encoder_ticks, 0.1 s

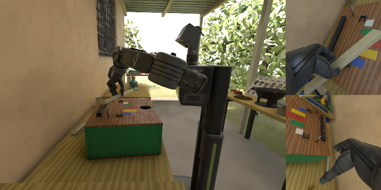R joints 119 39 -115 71 139 -66 -48, 596 -183 1174, 0 -1 -100, 35 94 -1, 81, tips 13 -10 103, 18 89 104, 3 90 105, -11 90 102, -24 88 86. L joints 117 64 -99 117 98 -81 37, 446 225 1141, -29 5 -96, -91 30 29, 19, tips 13 -23 104, 20 -54 105, 5 -54 105, -9 -36 47, -18 -35 43. Torso joints 756. Base. Camera 238 896 1318, 12 -96 -25, -99 -13 2
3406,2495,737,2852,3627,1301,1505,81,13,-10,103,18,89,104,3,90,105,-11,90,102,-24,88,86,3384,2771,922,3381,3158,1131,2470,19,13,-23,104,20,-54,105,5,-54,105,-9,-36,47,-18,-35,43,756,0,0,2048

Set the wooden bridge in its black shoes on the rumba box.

3405,2495,737,2852,3627,1301,1505,81,13,-10,103,18,89,104,3,90,105,-11,90,102,-24,88,86,3452,2636,803,3372,3208,1162,2683,4,15,-45,96,19,-44,101,5,-43,100,-9,-36,47,-18,-35,42,756,0,0,2048
